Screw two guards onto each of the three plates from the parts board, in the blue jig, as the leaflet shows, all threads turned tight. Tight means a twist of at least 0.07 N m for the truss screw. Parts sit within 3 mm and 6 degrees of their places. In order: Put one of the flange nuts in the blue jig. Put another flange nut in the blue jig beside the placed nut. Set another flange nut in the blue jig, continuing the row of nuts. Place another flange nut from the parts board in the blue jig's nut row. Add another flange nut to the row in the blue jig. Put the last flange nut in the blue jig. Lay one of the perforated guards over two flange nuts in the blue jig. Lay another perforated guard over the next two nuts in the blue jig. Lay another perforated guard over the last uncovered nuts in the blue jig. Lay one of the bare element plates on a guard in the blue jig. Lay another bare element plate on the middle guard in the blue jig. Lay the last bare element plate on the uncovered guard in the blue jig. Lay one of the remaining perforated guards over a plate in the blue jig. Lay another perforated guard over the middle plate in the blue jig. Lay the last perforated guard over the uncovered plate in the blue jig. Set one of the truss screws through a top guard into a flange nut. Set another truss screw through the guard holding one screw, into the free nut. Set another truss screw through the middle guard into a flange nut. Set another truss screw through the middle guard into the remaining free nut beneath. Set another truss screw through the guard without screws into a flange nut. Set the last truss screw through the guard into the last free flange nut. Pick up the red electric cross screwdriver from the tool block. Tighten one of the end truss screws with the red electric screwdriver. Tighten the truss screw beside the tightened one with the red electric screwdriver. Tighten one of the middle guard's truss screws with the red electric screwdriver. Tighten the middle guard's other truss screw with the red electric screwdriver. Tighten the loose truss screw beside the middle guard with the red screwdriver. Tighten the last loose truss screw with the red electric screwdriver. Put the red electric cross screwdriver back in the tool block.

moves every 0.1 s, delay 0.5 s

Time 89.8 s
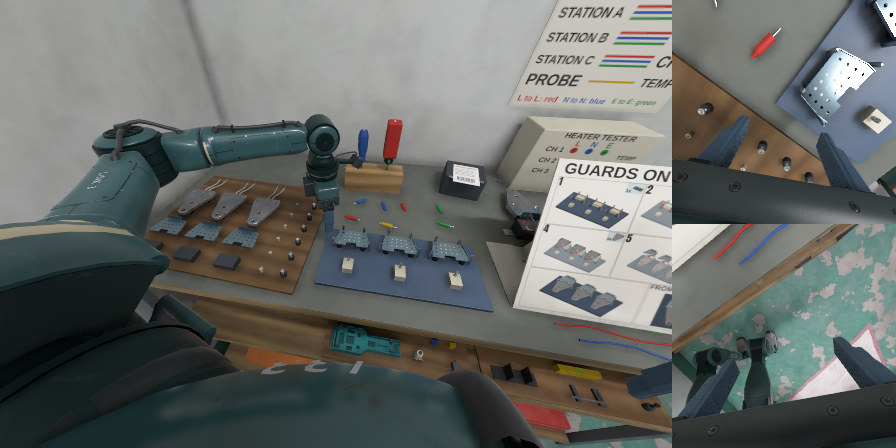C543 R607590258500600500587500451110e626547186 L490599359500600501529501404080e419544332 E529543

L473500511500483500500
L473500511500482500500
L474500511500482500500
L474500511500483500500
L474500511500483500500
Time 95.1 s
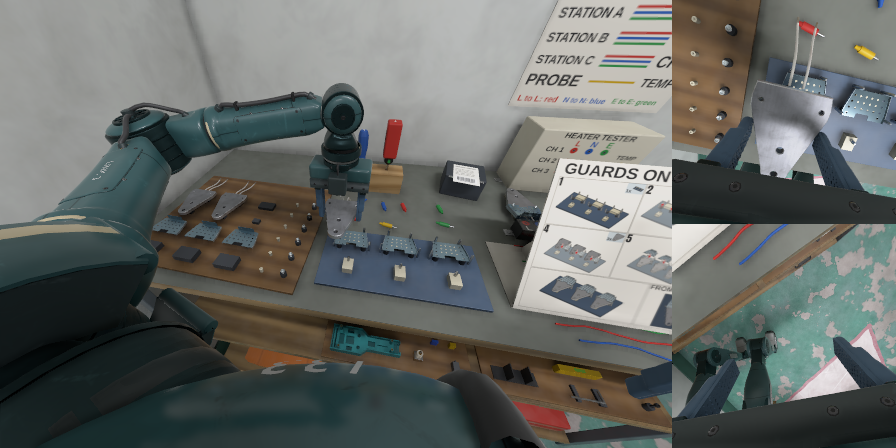C543 R607590258500600500587500451110e627547186 L508583341499600500598501480070e434538337 E529543

L552499491
L552500491
L551500490
L547507489
L541516489501499500500e540503482
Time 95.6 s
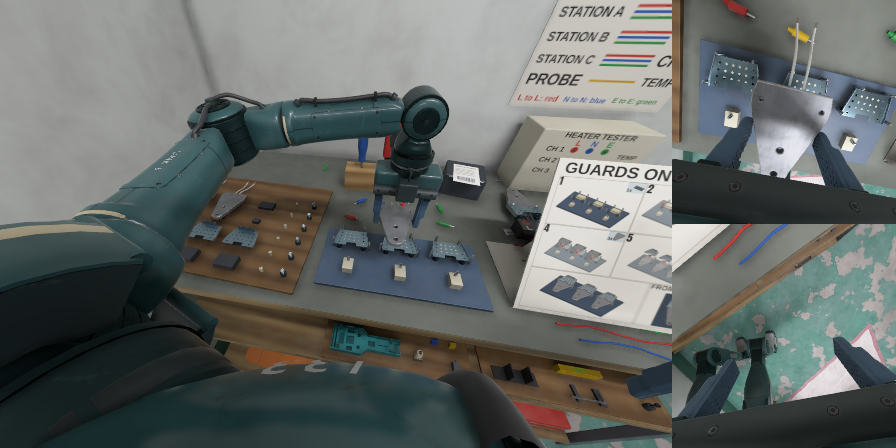C543 R607589258500600500587500451110e627547186 L537583335500600501598501481070e462536338 E529543

L527527489
L513534489
L503532492
L500525494
L499513497
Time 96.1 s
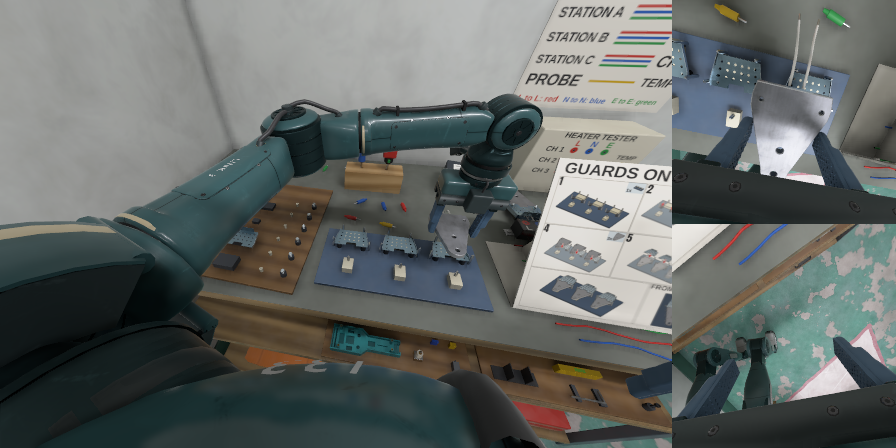C543 R607589258500600500587500451110e626547186 L564587329499600501598501482070e489537330 E529543

hold
hold
L500499500
hold
L499501500
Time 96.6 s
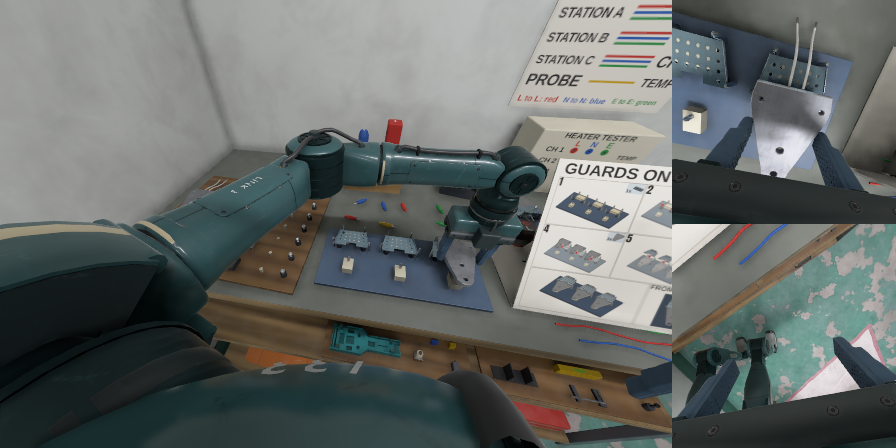C543 R607590258500600500587500451110e626547186 L567601324500600501598501482070e492545328 E529543

L499503501
L499508501
L500512500
L500513500
L500510500
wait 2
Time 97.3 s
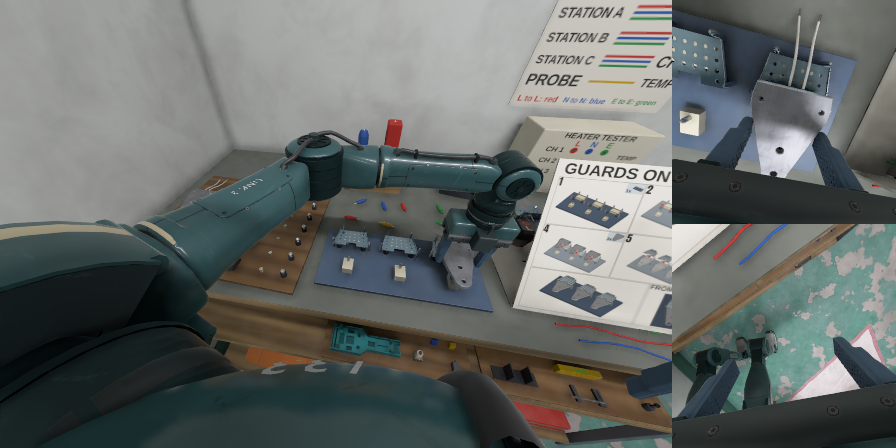C543 R607590258500600500587500451110e626547186 L566603324499600501598501482070e491546328 E529543

hold
L499500500500501500510
L499500500500501500509
L500500500
hold
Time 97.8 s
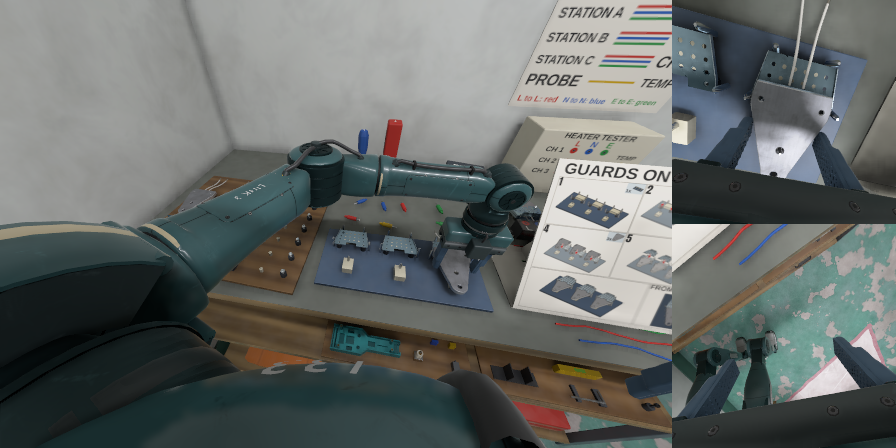C543 R607590258500600500587500451110e626547186 L567608324499600501598501482070e492548328 E529543

L500495500
L500486500
L494481502e492486505
L484482506e482487510
Re500498499 L471487512
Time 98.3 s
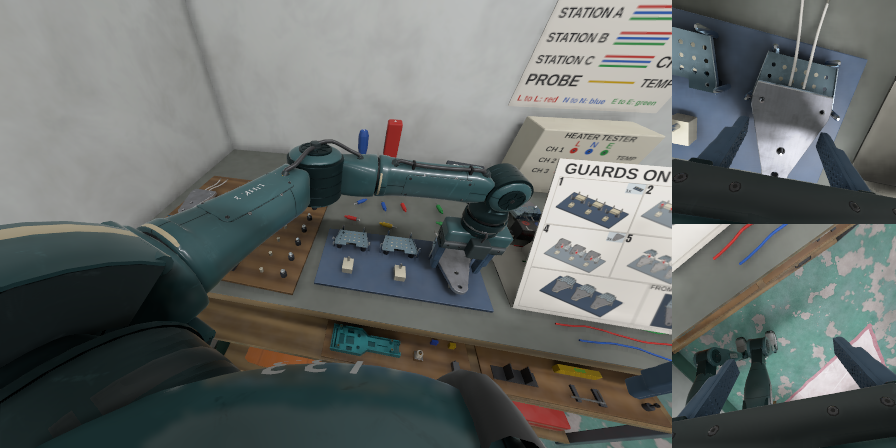C543 R607590258500600500587500451110e626547186 L566608324499600501598501481079e492548328 E529543

L459494517
L452500519
L450502519499500500500
L451500519
L450500520
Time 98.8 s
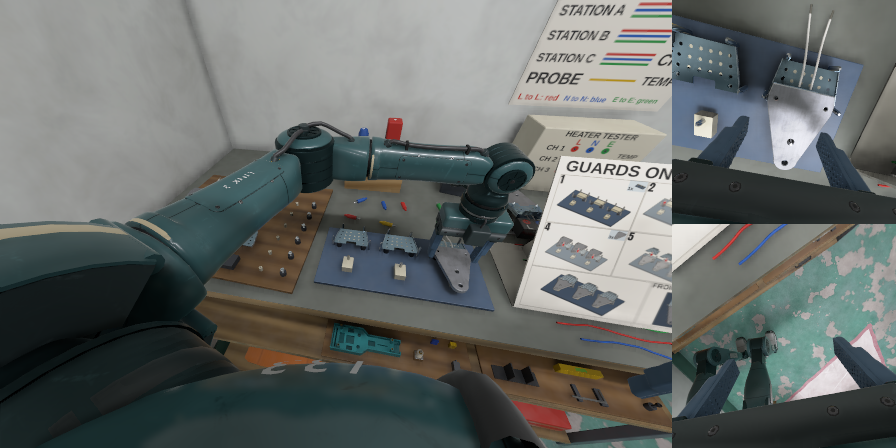C543 R607589258500600500587500451110e626547186 L559599327500600501598501481079e484542332 E529543

L451500520500501501500
L451500520
L451500519e453497496
L451501519e455497493
L450500520e455497490
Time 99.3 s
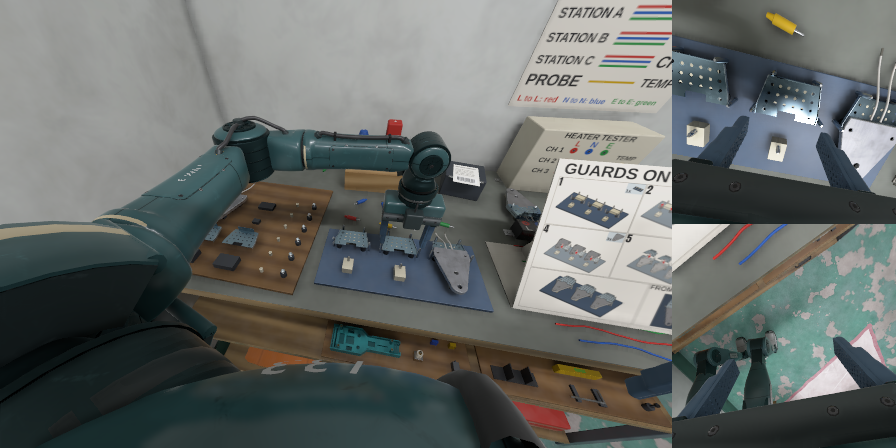C543 R607590258500600500587500451110e626547186 L532599338500600501598500481079e457544339 E529543

L450500520499501500500
L451500520
L451500520
L450500520
L450500519500500501500
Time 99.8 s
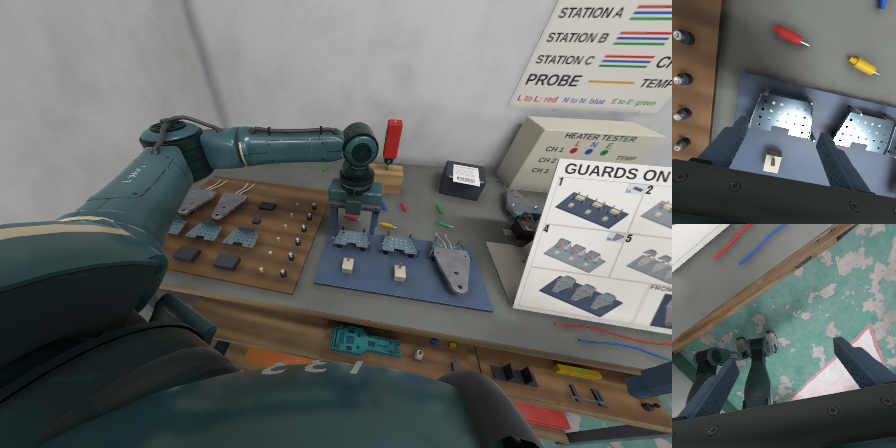C543 R607590258500600500587500451110e627547186 L505599349500600501598500480079e431543336 E529543

L450500519
L451500520
L451500520
L451500519500501501500
L450501519
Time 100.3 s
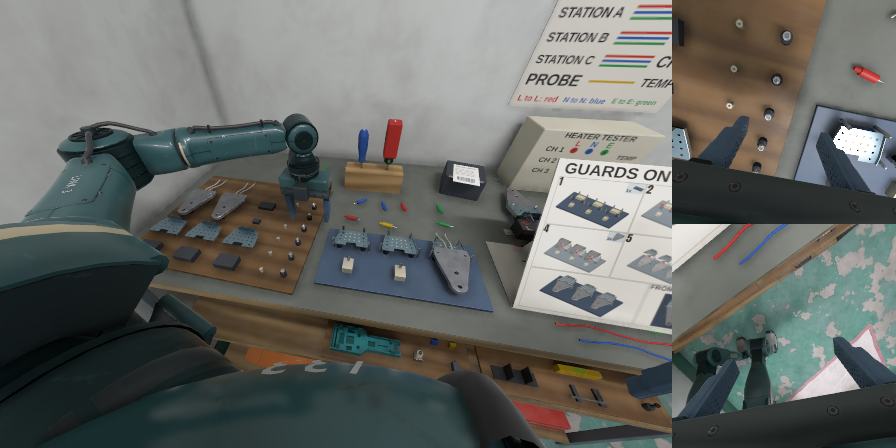C543 R607589258500600500587500451110e627547186 L477599361500600500598500479079e410543327 E529543

L451501519
L450500520
L450499520e491497491
L452501519e494497494
L453502519e497499497
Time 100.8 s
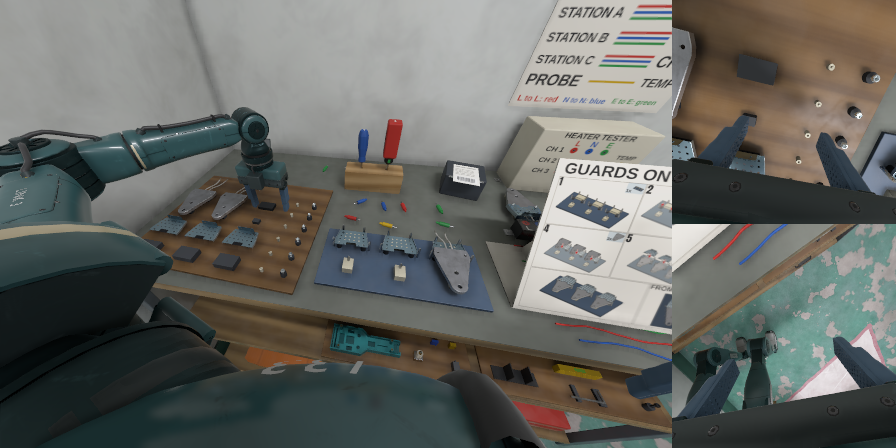C543 R607589258500600500587500451110e627547186 L450599372500600500598500478079e398543317 E529543

L463507515500501501500
L479514508
L492515503
hold
hold
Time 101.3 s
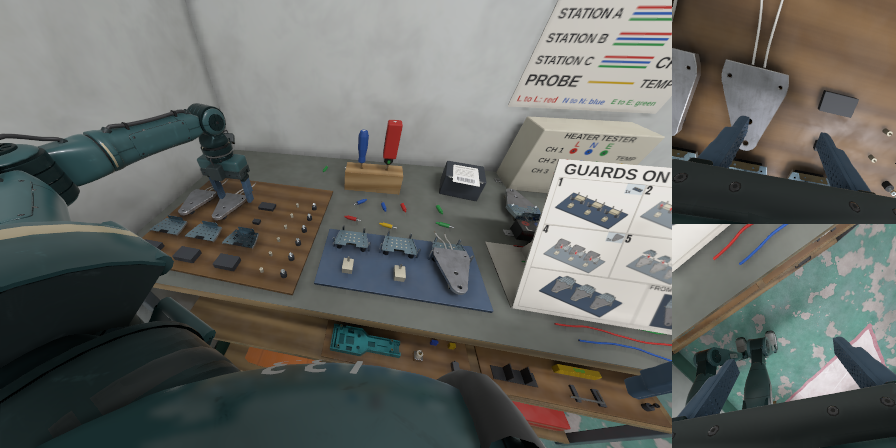C543 R607590258500600500587500451110e627547186 L423600383501600500598499478079e394542314 E529543

hold
L500500500
L500503500
L501506501
L501508501
